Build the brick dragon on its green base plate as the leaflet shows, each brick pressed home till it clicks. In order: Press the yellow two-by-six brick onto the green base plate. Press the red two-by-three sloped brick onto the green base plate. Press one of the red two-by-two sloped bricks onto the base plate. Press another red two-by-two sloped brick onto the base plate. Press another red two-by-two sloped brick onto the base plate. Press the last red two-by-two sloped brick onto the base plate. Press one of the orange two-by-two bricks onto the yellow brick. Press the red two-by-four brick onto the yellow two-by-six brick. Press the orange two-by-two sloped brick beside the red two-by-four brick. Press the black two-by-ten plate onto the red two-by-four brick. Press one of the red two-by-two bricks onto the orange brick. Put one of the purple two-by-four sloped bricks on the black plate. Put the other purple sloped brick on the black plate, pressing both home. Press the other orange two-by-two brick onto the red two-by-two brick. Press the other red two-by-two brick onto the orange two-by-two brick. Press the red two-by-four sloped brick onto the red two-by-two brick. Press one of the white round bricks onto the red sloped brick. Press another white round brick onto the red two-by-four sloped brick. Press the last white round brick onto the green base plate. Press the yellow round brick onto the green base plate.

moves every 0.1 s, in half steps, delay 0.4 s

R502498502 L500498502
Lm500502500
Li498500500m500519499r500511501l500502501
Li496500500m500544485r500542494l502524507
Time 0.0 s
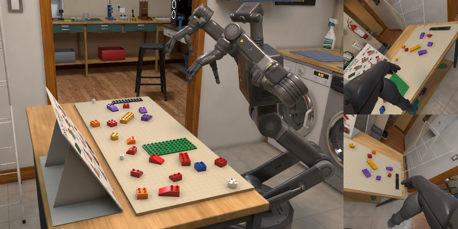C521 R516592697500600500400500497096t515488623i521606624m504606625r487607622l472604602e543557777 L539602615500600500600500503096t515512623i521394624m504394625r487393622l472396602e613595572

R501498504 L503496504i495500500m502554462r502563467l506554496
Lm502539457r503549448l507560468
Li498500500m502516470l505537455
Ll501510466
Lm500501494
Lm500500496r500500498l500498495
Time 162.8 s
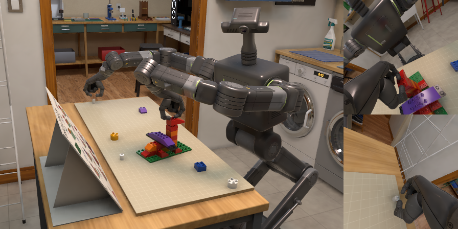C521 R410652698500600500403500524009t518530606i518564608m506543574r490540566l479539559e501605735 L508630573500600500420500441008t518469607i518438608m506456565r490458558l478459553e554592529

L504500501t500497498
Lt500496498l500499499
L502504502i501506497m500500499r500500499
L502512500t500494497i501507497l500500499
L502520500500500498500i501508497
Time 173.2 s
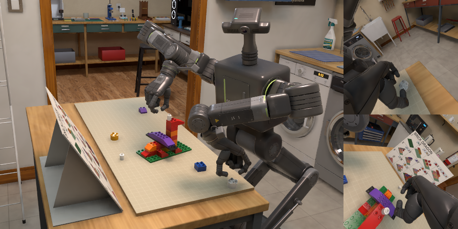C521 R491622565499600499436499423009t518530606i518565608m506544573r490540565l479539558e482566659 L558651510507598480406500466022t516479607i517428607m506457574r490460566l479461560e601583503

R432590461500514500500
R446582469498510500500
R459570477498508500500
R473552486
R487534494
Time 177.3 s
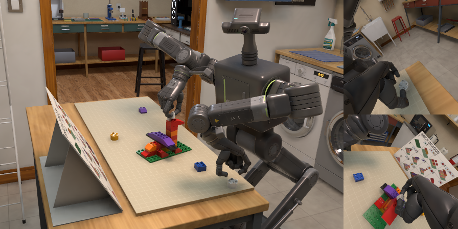C521 R508625569500600500439500420003t518534606i518559608m507545563r490543556l478542550e484564657 L558651510507598480406500466022t516479607i517428607m506457574r490460566l479461560e601583503

R497512509
R499506506498500502500
R499500506
R499500508
R497500505
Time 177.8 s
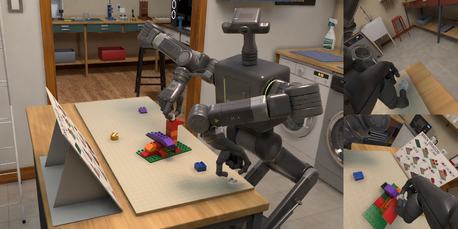C521 R508627569499600498440498420003t518534606i518559608m507545563r490543556l478542550e483564657 L558651510507598480406500466022t516479607i517428607m506457574r490460566l479461560e601583503

hold
R500500500
R504500499
R502502502
R501504504
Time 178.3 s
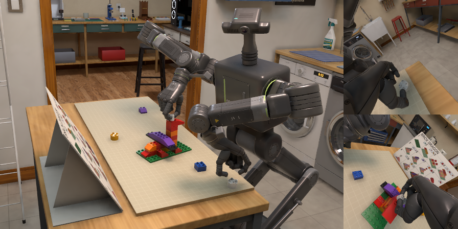C521 R508628570498600498440497420003t518534606i518559608m507545563r490543556l478542550e483565658 L558651510507598480406500466022t516479607i517428607m506457574r490460566l479461560e601583503

R501508504
R501510504
R503510504
R501512504
hold
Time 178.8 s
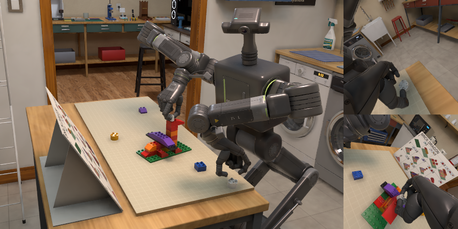C521 R508628570498600498440497420003t518534606i518560608m507545563r490543556l478542550e483565658 L558651510507598480406500466022t516479607i517428607m506457574r490460566l479461560e601583503

hold
hold
R500502502t501510495i502490495
R502496502t500504499i500496499
R502494502t500499500i500501500
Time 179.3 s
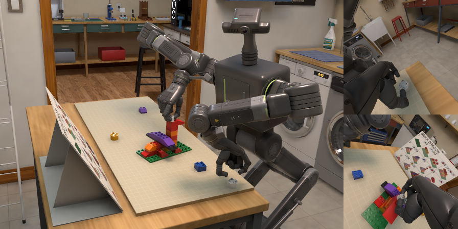C521 R508629570498600497440497420003t518534606i518560608m507545563r490543556l478542550e483566657 L558651510507598480406500466022t516479607i517428607m506457574r490460566l479461560e601583503

R501494504 L500500502
R501494504t500498500i500502500 L503514504
Rt500497500i500502500 L505528505500502502500e498508498
R500488502 L505532505
R498482502i500502500 L503526504t500497500i500503500
R491470506500504498500t500499500i500503500m500499505r500499502l500499501 L501516504t500495500i500505500
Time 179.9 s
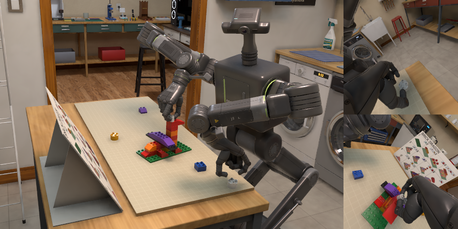C521 R508629570498600498440497420005t518532606i518561608m507545563r490543556l478542550e483565657 L558651510507598480406500466022t516479607i517428607m506457574r490460566l479461560e600583503

R478462512498510498500t499498500i499503500m500499506r500498506l501498505 L500506502t501495500
R448468526498522498500t499493500i499508499m500500507r500499504l500498504 Li501505500
R420486539497534496500t499492501i499508499m500500506r500497504l501499506e494502548 Lt500501500i500501500
R404506543497544494500i499506500m500500505r500498504e490510548 L500496502t500498499i501504499m500500499r500500499l500500498
R404516543495548497500t499497500l501500504 Lt500494497i501506497m500500497r500500497
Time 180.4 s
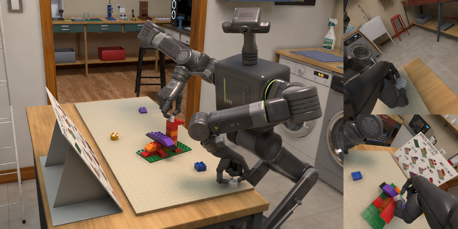C521 R507625570499600498438498421010t518529606i518565608m507544566r490542557l478541551e483564659 L558658510507598481406500467017t517476607i517431607m506457574r490460566l479461560e600585502

R408522541495550497500r500500502l500500502 L500494502l501500497
R414526540495550497500r500500502 L501490504t501492498i501508497m500500497r500500497
R418526539495552497500 L501480506m500500497r500500497l501499498
R420526539495554497500r500501501 L499468514m500500497r500500497l500500498
R419526537494556499500 L495452541m500500497r500500497l500500498e492474510
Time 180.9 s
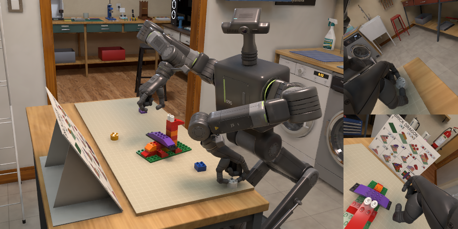C521 R484625580501600494414498449023t516521607i516573608m507544574r490539564l479539559e481566671 L558658510506598481406500467015t517475606i517433607m506456571r490460563l479461557e600585502

R419526537494556499500 L491440573498502500500e480464516
R421526536494556501500 L486440604498506500500m500500497r500499497l500499498e465458522
R421526538494554501500 L484446627500506500500e450458529
R419526537492554501500 L480454638502506500500e432462539
R419526537492554501500 L476460640502506500500m500499498r499499499l500499498e421466547
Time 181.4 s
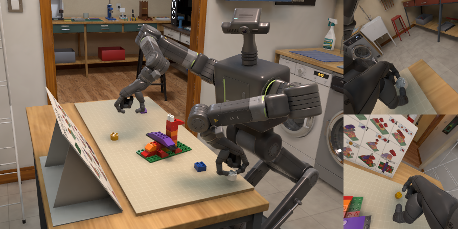C521 R464632588500599489400499492023t516520606i516573608m507544574r490540566l479539559e479571673 L557649517506598480405499468015t517475607i517433608m507456567r491460559l479461554e599581504

R417528537494552501500 L466462638502508500500e411466558
R417528537494550503500 L457462636502508500500e405468570
R414530540494548503500 L442462632502508500500r500499499e401474581
R418534539494544503500 L433462626502508500500e402480590
R425536534496536503500 L419464618502508500500e406486600
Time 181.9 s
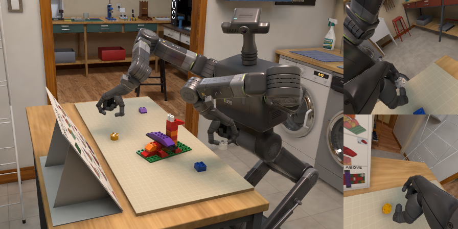C521 R443639597494599485407500538023t516520606i516573608m507544574r490540566l479539559e476576672 L551638549505598479404499474016t517475607i517433608m507456563r490459557l478459551e583571514

R439534525498526502500 L410466609502508502500e411494607
R462530517498516502500 L400482599500508502500e411522605
R481522509 L397506585500508502500e408570589
R494510503 L410552555500506502500e417616557
L433594522502506502500e439624531
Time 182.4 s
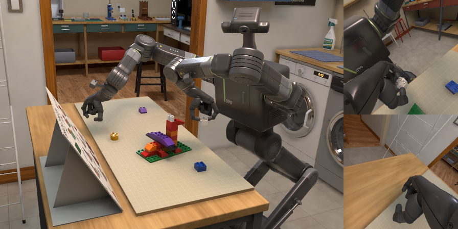C521 R423648606487598485426501567023t516520606i516573608m507544574r490540566l479539559e474583669 L533629579504598479402500481016t517475607i517433608m507455563r490458556l478459551e559566537

R504498497 L460608493e463614507
L482592479500504502500e484584493
L496568478
L500540486
L503520493
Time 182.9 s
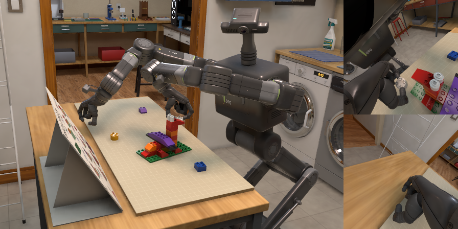C521 R420651607486598485428501569023t516520606i516573608m507544574r490540566l479539559e474585668 L514643591503598480401500486016t517475607i517433608m507455563r490458556l478459551e543588550

hold
hold
L502498498
hold
hold
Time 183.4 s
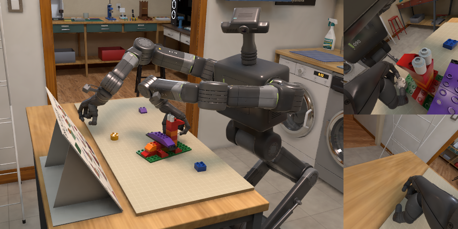C521 R420651607486598485428501569023t516520606i516573608m507544574r490540566l479539559e474585668 L513653588503598480401500487016t517475607i517433608m507455563r490458556l478459551e542596548

hold
R506496497 L504498497
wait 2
L504498499
hold
Lt499493497r500499500
L504500497
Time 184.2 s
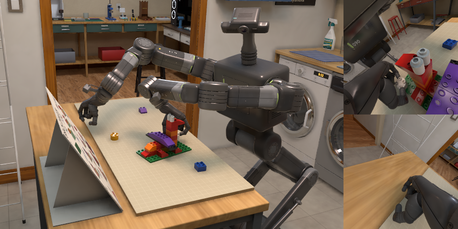C521 R421651606486598485428501569023t516520606i516573608m507544574r490540566l479539559e474585668 L513653588502598480401500487016t517475607i517433608m507455563r490458556l478459551e542596548

L503508495501502504500
L505514493
L503510495
hold
L501498496
L505498495
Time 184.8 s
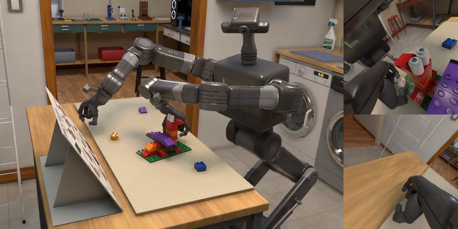C521 R421651607486598485428501569023t516520606i516573608m507544574r490540566l479539559e474585668 L513654587501598480401498487015t516475607i517433608m507455563r490457556l478459551e542596547

L508500497
L506500501
L503500504
L501500504
L502502502
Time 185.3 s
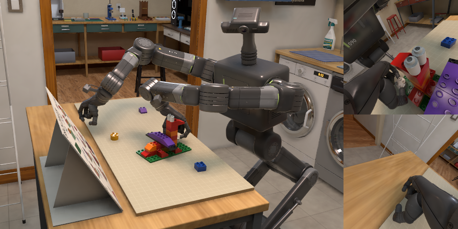C521 R421651607486598485428501569023t516520606i516573608m507544574r490540566l479539559e474585668 L513655586501598480401498488016t516475607i517433608m507455563r490457556l478459551e543597546

L502504500
L504506497
L504508497
hold
hold
